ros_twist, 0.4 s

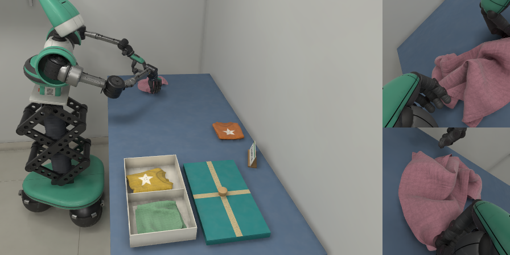R 576 119 15, 0 0 -100, 35 94 0, 0, tips 15 40 124, 21 49 125, 4 49 125, -13 47 122, -27 49 109. L 508 316 62, 1 -1 -100, -99 17 -1, 48, tips 15 -15 124, 21 -78 125, 4 -78 125, -12 -79 121, -28 -81 109. Base. Camera 325 -1895 990, 22 82 -52, 97 -22 7

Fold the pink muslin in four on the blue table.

right_twist: {linear: {x: -0.005, y: -0.010, z: 0.005}, angular: {x: 0.00, y: 0.00, z: -0.04}}
right_gripper: {position: 0.000}
right_thumb: {thumb_x: 0.000, thumb_y: 0.000, thumb_z: 0.000}
right_index: {index_x: 0.000, index_y: 0.000, index_z: 0.000}
right_middle: {middle_x: 0.000, middle_y: 0.000, middle_z: 0.000}
right_ring: {ring_x: 0.000, ring_y: 0.000, ring_z: 0.000}
right_little: {little_x: 0.000, little_y: 0.000, little_z: 0.000}
left_twist: {linear: {x: -0.002, y: -0.002, z: 0.011}, angular: {x: 0.00, y: 0.00, z: 0.00}}
left_gripper: {position: 0.048}
left_thumb: {thumb_x: 0.000, thumb_y: 0.000, thumb_z: 0.000}
left_index: {index_x: 0.000, index_y: 0.000, index_z: 0.000}
left_middle: {middle_x: 0.000, middle_y: 0.000, middle_z: 0.000}
left_ring: {ring_x: 0.000, ring_y: 0.000, ring_z: 0.000}
left_little: {little_x: 0.000, little_y: 0.000, little_z: 0.000}
cmd_vel: {linear: {x: 0.000, y: 0.000}, angular: {z: 0.000}}
